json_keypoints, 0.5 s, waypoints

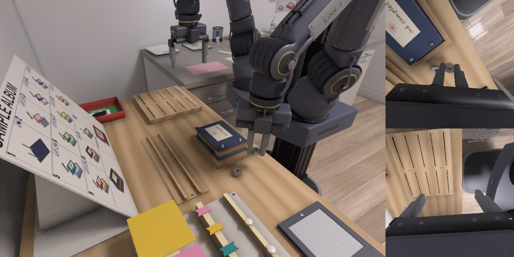R 374 -120 167, 0 0 -100, -100 -1 0, 110. L 394 273 61, 0 0 -100, -76 64 0, 20. Base. Camera 722 581 413, -37 -74 -56, -89 46 -2
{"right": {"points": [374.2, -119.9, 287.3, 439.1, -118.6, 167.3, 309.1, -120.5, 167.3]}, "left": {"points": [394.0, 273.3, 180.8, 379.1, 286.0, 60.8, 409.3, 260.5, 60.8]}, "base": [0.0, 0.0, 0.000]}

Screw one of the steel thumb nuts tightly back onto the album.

{"left": {"points": [394.3, 249.5, 217.1, 379.5, 245.0, 97.1, 409.3, 254.0, 97.2]}, "base": [-0.1, 0.1, 0.000]}
